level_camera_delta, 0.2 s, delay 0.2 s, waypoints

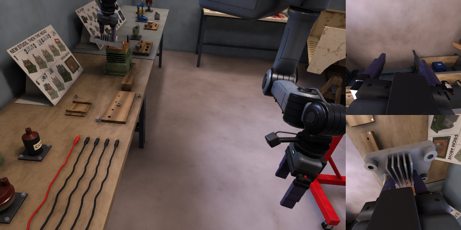R -316 415 1309, -11 99 12, -99 -11 5, 48. L 325 480 408, -11 99 -6, -26 -9 -96, 94. Base. Camera 673, 5 57 82, 100 -8 0

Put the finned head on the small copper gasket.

R509463539496546493490 L499500501 B500500500
